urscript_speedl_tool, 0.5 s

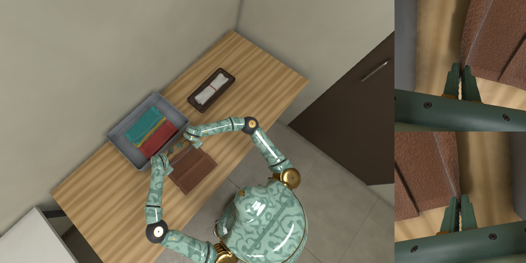R -53 1127 319, -6 100 3, -69 -6 72, 6. L -205 1125 176, -3 100 4, 73 5 -68, 6. Base. Camera 1180, -2 94 33, 100 2 0

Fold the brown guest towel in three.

speedl(in_tool([0.001, -0.065, -0.061, -0.26, 0.01, 0.00]), a=5) # right
rq_move(239) # right
speedl(in_tool([-0.004, 0.064, -0.058, 0.27, 0.00, 0.00]), a=5) # left
rq_move(237) # left
set_base([0.000, 0.000, 0.000])
